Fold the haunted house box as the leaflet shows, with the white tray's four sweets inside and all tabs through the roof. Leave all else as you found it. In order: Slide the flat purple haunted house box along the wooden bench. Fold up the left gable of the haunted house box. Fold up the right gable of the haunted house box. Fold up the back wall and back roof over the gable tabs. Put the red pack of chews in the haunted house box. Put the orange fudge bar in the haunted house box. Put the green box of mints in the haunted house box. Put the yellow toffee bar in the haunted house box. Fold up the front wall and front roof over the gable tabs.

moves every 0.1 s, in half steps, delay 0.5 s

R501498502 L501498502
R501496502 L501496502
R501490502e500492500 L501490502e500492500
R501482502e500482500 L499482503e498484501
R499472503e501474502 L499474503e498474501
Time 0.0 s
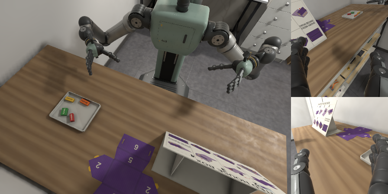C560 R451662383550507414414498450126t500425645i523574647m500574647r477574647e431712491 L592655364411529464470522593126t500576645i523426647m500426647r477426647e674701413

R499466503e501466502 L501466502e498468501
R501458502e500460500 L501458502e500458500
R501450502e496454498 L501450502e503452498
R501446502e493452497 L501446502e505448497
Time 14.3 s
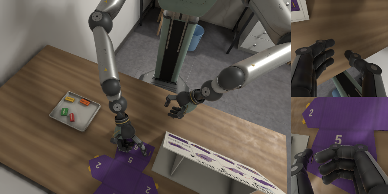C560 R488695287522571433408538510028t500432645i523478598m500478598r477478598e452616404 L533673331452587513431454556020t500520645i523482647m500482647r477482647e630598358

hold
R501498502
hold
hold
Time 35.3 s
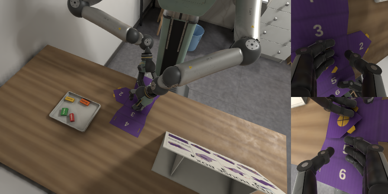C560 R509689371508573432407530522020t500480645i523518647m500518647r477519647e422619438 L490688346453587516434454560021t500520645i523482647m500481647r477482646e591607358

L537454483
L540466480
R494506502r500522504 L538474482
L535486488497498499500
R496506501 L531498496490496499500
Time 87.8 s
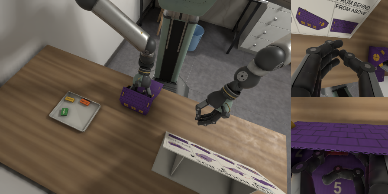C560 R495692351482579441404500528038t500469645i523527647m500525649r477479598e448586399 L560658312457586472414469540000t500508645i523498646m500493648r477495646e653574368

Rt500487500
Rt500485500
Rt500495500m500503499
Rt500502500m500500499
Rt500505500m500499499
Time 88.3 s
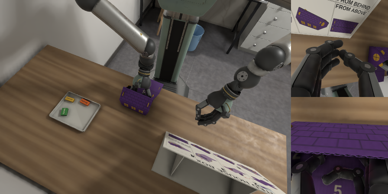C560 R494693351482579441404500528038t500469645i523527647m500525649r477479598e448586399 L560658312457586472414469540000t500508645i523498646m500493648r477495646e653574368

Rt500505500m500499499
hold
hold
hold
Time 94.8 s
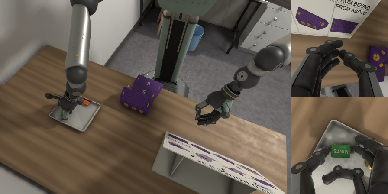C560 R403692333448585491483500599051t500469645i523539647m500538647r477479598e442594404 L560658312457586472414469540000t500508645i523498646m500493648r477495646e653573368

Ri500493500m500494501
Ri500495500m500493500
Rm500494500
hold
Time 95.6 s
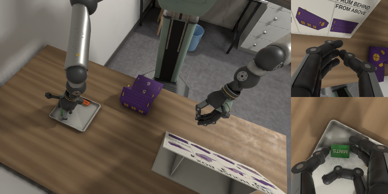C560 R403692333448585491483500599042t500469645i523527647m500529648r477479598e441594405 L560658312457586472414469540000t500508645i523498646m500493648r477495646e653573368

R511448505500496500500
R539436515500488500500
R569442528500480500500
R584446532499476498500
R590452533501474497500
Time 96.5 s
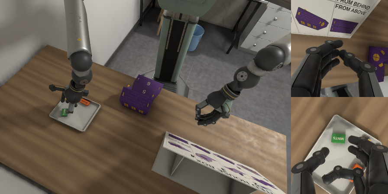C560 R414679337449585485472500596039t500469645i523526647m500526648r477479598e434584410 L560658312457586472414469540000t500508645i523498646m500493648r477495646e653573368

R596458535502472499500e522444493
R597466536503474498500e527456487
R598476535503474498500e534458482
R601488536502474499500e542460477
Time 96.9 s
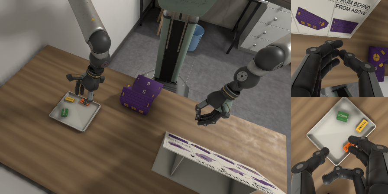C560 R434669344454586476454500589039t500469645i523526647m500526648r477479598e430575415 L560658312457586472414469540000t500508645i523498646m500493648r477495646e653574368

R599494537502474499500e543474474
R602498537501474497500e543486471
R601498536501474497500e538500470
R599500537502472499500e538512467
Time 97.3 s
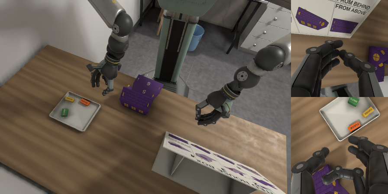C560 R455661351460586468437499577039t500469645i523526647m500526648r477479598e434563414 L560658312457586472414469540000t500508645i523498646m500493648r477495646e653574368

R597510536503472498500
R589524532503470498500
R564554524502468499500
R534582515501470497500
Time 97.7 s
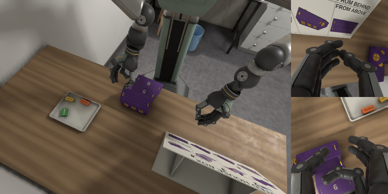C560 R477660358468587462423499563039t500469645i523526647m500526648r477479598e443557408 L560658312457586472414469540000t500508645i523498646m500493648r477495646e653574368

R512586507501476497500
R498570504499482498500
R495538503499490498500
hold
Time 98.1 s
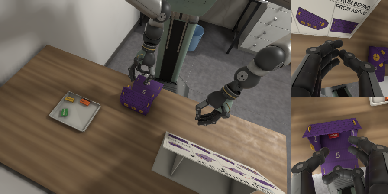C560 R498664365478588457410499544039t500469645i523526647m500526648r477479598e452559401 L560658312457586472414469540000t500508645i523498646m500493648r477495646e653573368

R499500503
hold
hold
R498498501
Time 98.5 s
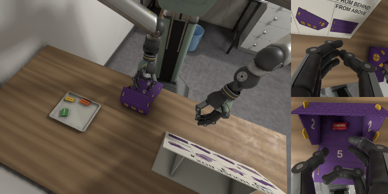C560 R501681366486588455404499529039t500469645i523526647m500526648r477479598e451572398 L560658312457586472414469540000t500508645i523498646m500493648r477495646e653573368

R498498501
hold
R497498502
hold
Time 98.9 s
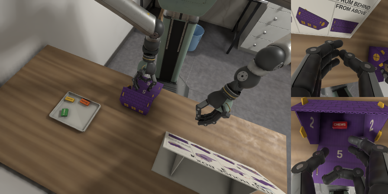C560 R501682366486588455404500529039t500469645i523526647m500526648r477479598e450574399 L560658312456586472414469540000t500508645i523498646m500493648r477495646e653573368

hold
hold
R501462502e499468506
R498424501502502499500e496438515
R486406500502504499500
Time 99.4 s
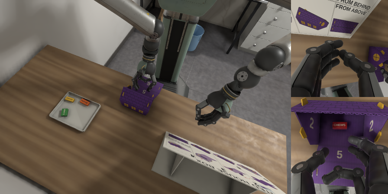C560 R500681366486588455404500529039t500469645i523526647m500526648r477479598e450574399 L560658312457586472414469540000t500508645i523498646m500493648r477495646e653573368

R466410496502506499500
R436438487502506499500
R410472481504506499500
R395492477503506498500
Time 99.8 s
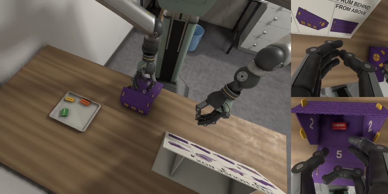C560 R500679366487588455404500529039t500469645i523526647m500526648r477479598e450571399 L560658312457586472414469540000t500508645i523498646m500493648r477495646e653573368

R395498477502506499500e431512566
R395504477e444516560
R398510477500504500500e448520559
R402522479502506499500e459528547
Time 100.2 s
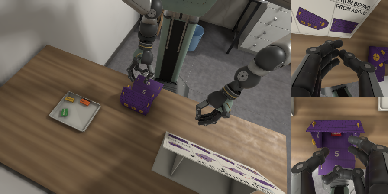C560 R493661364485589456405500532039t500469645i523526647m500526648r477479598e442559408 L560658312456586472414469540000t500508645i523498646m500493648r477495646e653574368

R405532480502506499500e466530540
R405540480500506500500
R406544479500506500500e475550527
R407546480502504499500
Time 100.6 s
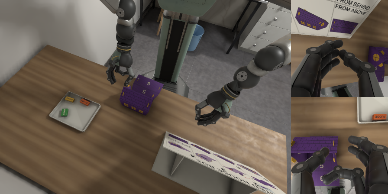C560 R470660359484590459407500536039t500469645i523526647m500526648r477479598e426561423 L560658312457586472414469540000t500508645i523498646m500493648r477495646e653573368

R411544483500504500500
R425536485500504500500
R444528489500504500500
R469514494
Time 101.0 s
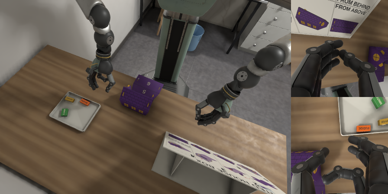C560 R449667354483591461408500540039t500469645i523526647m500526648r477479598e418567433 L560658312457586472414469540000t500508645i523498646m500493648r477495646e653574368

hold
hold
hold
hold
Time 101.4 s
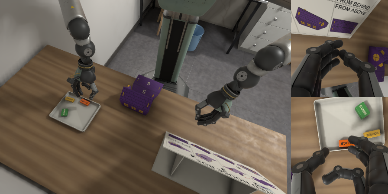C560 R430677349483591463410500543039t500469645i523526647m500526648r477479598e415575437 L560658312457586472414469540000t500508645i523498646m500493648r477495646e653573368

hold
hold
R504498502
hold
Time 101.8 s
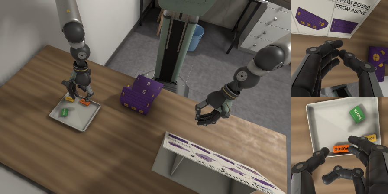C560 R426679348482591463410500544039t500469645i523526647m500526648r477479598e415577437 L560658312457586472414469540000t500508645i523498646m500493648r477495646e653573368

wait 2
Rt500497500i500510501m500507500
hold
Ri500509501
Ri500508500m500507499
Ri500508499m500506499
Ri500507499m500507499
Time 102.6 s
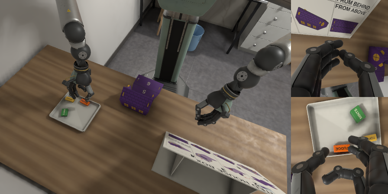C560 R426679348482591463410500544039t500469645i523526647m500526648r477479598e415577437 L560658312457586472414469540000t500508645i523498646m500493648r477495646e653573368

Ri500505499m500507499
hold
hold
hold
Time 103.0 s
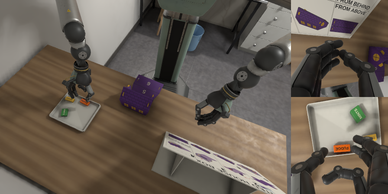C560 R426679348482591463410500544048t500467645i523537648m500533648r477479598e415577437 L560658312457586472414469540000t500508645i523498646m500493648r477495646e653573368

R501524504m500501500
R499548506500498500500
R497552507e500540493
R498540504e499536496
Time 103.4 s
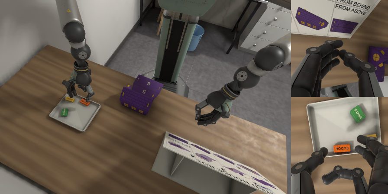C560 R426679348482591463410500544057t500466645i523544647m500541647r477479598e415577437 L560658312457586472414469540000t500508645i523498646m500493648r477495646e653573368

R499530506
R502520503
R501510502
hold
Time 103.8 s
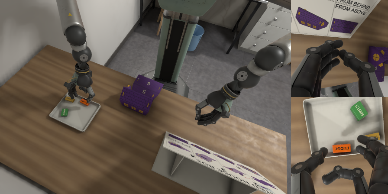C560 R426685349482591463410500543058t500466645i523544647m500542647r477479598e415579436 L560658312457586472414469540000t500508645i523498646m500493648r477495646e653573368

hold
R501498502
hold
R501500502
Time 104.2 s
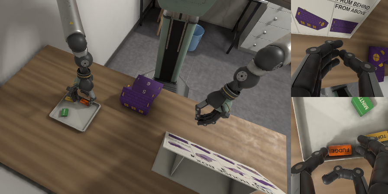C560 R426692349482591463410500543058t500466645i523544647m500542647r477479598e415585435 L560658312457586472414469540000t500508645i523498646m500493648r477495646e653573368

R501502502
hold
hold
R499498503
R499494503
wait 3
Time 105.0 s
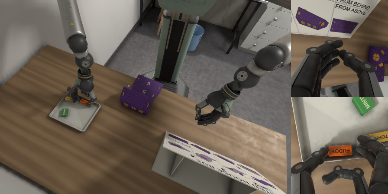C560 R426693349482591463410500543059t500466645i523544647m500543646r477479598e415585435 L560658312457586472414469540000t500508645i523498646m500493648r477495646e653573368

Ri500490500m500491500
Rm500493501
Ri500490500m500493501
Ri500493500m500493501
Rm500492501
Rm500492500
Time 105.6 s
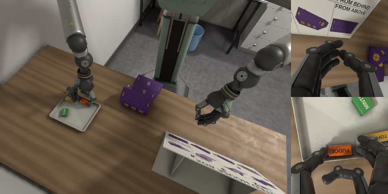C560 R426692349482591463410500543059t500466645i523544647m500543647r477479598e415585435 L560658312457586472414469540000t500508645i523498646m500493648r477495646e653573368

Rm500492500
Rt500499499m500491499
Rt500500499
Rt500502498
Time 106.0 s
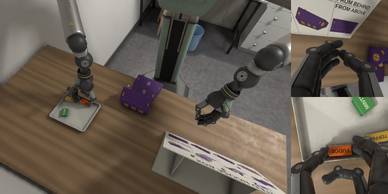C560 R426692349482591463410500543050t500466645i523534647m500535648r477479598e415585435 L560658312457586472414469540000t500508645i523498646m500493648r477495646e653573368

Rt500505498
Rt500507499
R501494502t500509499
R504472502
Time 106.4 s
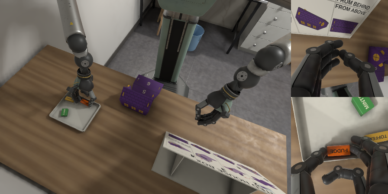C560 R426692349482591463410500543047t500464645i523531647m500529648r477479598e415585435 L560658312457586472414469540000t500508645i523498646m500493648r477495646e653573368

R512448504
R539436508502498499500
R565436514502496499500
R581438520504496499500
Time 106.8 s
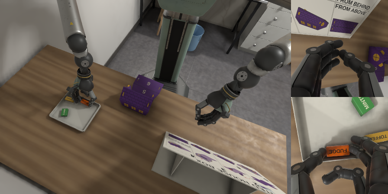C560 R426692349482591463410500543046t500464644i523531647m500527648r477479598e415585435 L560658312457586472414469540000t500508645i523498646m500493648r477495646e653573368

R587440521504496499500
R590440519504496499500
R590442519504496499500e524462464
R593446520505494497500e528462462
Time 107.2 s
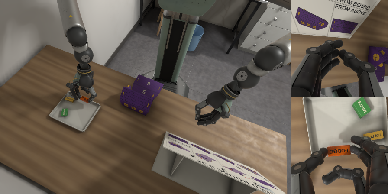C560 R430683350483591463410500543045t500466644i523531647m500529649r477479598e414581437 L560658312457586472414469540000t500508645i523498646m500493648r477495646e653573368

R597454522505494497500e535468455
R599468522504496499500
R602482523504496499500
R602492523506496498500
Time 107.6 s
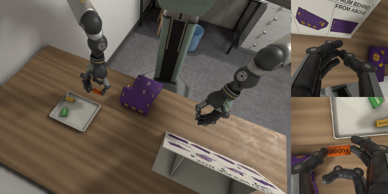C560 R448670354484592464408500540045t500466644i523531647m500530649r477479598e416574434 L560658312457586472414469540000t500508645i523498646m500493648r477495646e653573368

R606498525505494497500e566476437
R603508525503494498500e576468437
R594522521504494499500
R569554516504494499500
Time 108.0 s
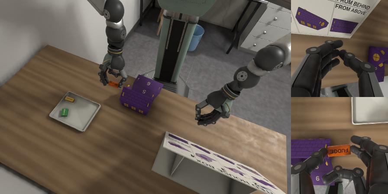C560 R468661358487593466407500536045t500466644i523531647m500530649r477479598e423567425 L560658312457586472414469540000t500508645i523498646m500493648r477495646e653574368

R536584510503496498500
R511586505502496496500
R499568503e499558491
R497538502502498499500e498536497
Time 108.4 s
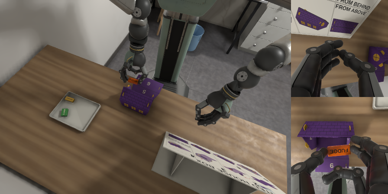C560 R491661363489594469405500533045t500466644i523531647m500530649r477479598e437562411 L560658312457586472414469540000t500508645i523498646m500493648r477495646e653573368

R499510503e496518501
Re498502501
R499498503
hold
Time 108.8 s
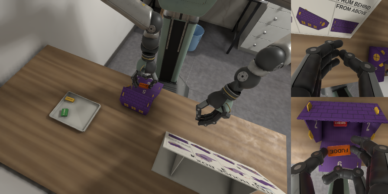C560 R501676365491595471404500529045t500466644i523531647m500530649r477479598e445571402 L560658312457586472414469540000t500508645i523498646m500493648r477495646e653574368

hold
hold
hold
R497498502
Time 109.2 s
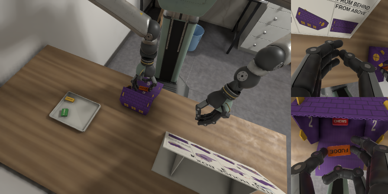C560 R501681365492596472404500528045t500466644i523531647m500530649r477479598e445576402 L560658312457586472414469540000t500508645i523498646m500493648r477495646e653574368

hold
hold
hold
R493512490494500502500
R490528478488500503500
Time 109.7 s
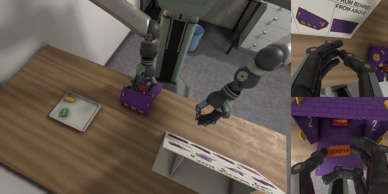C560 R501681365492596472404500528045t500466644i523531647m500530649r477479598e445576402 L560658312457586472414469540000t500508645i523498646m500493648r477495646e653574368

R487534473486500504500
R488532475488500503500
R490528478489500502500
R492526484492500503500
R495518489496500501500
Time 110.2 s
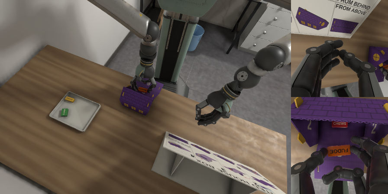C560 R500683363491595469404500528045t500466644i523531647m500530649r477479598e444576402 L560658312457586472414469540000t500508645i523498646m500493648r477495646e653574368

R497512492
R498506497
hold
hold
